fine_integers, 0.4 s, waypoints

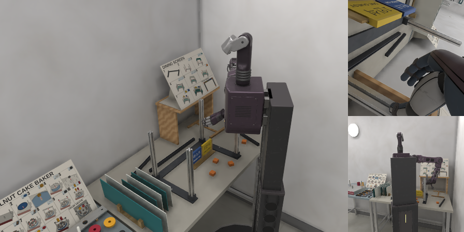R 249 -392 181, 81 -40 -43, 41 91 -8, 36, tips 13 15 104, 18 63 105, 3 64 105, -11 64 102, -23 66 91. Base. Camera 87 1208 1157, 19 -85 -50, -98 -19 -7
24896,-39220,18130,3759,19935,-3432,3632,1258,1470,10419,1792,6336,10505,307,6389,10452,-1064,6382,10183,-2323,6585,9149,0,0,0

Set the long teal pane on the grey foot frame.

35500,-33357,18630,7957,22143,-4000,3618,1274,1433,10415,1794,6319,10502,311,6397,10448,-1062,6397,10184,-2325,6581,9152,-16,2,1
